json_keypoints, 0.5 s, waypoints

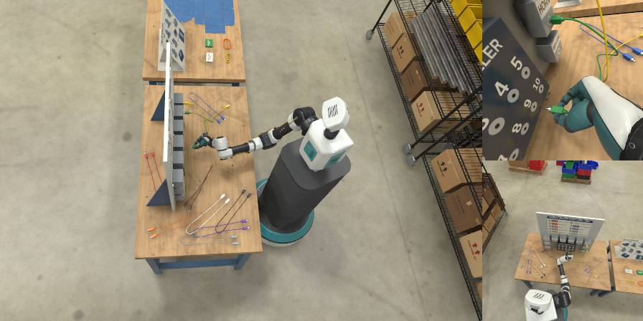R 546 -443 88, 71 -10 -70, -37 -89 -26, 3, tips 16 33 124, 16 58 126, 6 45 63, -10 43 56, -22 42 51. Base. Camera 972 517 1968, -30 -35 -88, -88 45 12
{"arm": {"points": [461.0, -431.4, 171.4, 550.5, -432.4, 90.7, 541.8, -453.3, 84.6], "thumb": [15.9, 32.9, 124.1], "index": [16.4, 57.5, 125.7], "middle": [6.2, 45.2, 63.2], "ring": [-10.1, 42.9, 56.1], "little": [-22.3, 42.0, 51.1]}, "base": [0.0, 0.0, 0.000]}

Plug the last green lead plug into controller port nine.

{"arm": {"points": [476.5, -436.7, 167.4, 565.4, -439.5, 86.2, 557.9, -457.3, 81.1], "thumb": [17.0, 38.8, 122.1], "index": [16.8, 51.7, 123.5], "middle": [6.3, 44.3, 64.8], "ring": [-10.1, 42.9, 57.1], "little": [-21.7, 41.8, 51.7]}, "base": [0.2, -0.1, 0.000]}
